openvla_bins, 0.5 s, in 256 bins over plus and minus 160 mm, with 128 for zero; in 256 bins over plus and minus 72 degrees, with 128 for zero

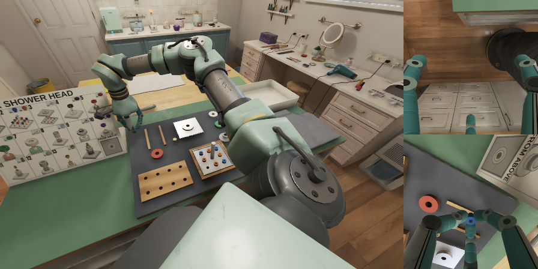R -283 -28 638, 0 71 71, -33 -67 67, 12, tips 0 -14 146, 12 7 146, -13 7 147. L -490 304 106, 0 70 71, 63 -55 55, 142, tips 0 82 147, 71 -41 147, -71 -41 147. Base. Head -51 45. Camera 552, 0 -71 -71

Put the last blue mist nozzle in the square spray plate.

126 129 127 128 128 128 0 128 128 128 128 128 128 128 128 128 126 129 128 128 128 128 255 128 128 128 128 128 128 128 128 128 113 96 123 128 128
